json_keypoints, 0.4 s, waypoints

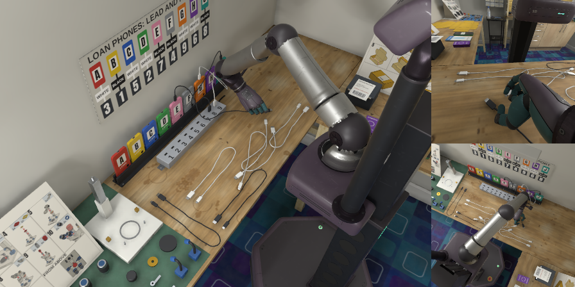R 481 -163 39, -16 -50 -85, -95 31 0, 14, tips 17 26 106, 17 67 108, 7 43 74, -10 40 66, -22 39 60. Base. Camera -175 810 1168, 45 -47 -76, -72 -69 0
{"arm": {"points": [499.8, -102.8, 141.2, 496.9, -168.2, 39.1, 464.2, -157.7, 39.1], "thumb": [16.7, 25.9, 106.3], "index": [17.3, 67.1, 107.6], "middle": [6.6, 43.3, 74.3], "ring": [-9.7, 39.9, 65.6], "little": [-21.7, 39.0, 59.5]}, "base": [0.0, 0.0, 0.000]}

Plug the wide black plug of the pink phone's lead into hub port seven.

{"arm": {"points": [521.6, -137.5, 117.4, 493.4, -197.0, 15.6, 467.3, -174.6, 15.6], "index": [16.9, 67.1, 107.5], "middle": [6.6, 43.3, 74.0], "ring": [-9.7, 40.0, 65.4], "little": [-21.4, 38.8, 58.9]}}
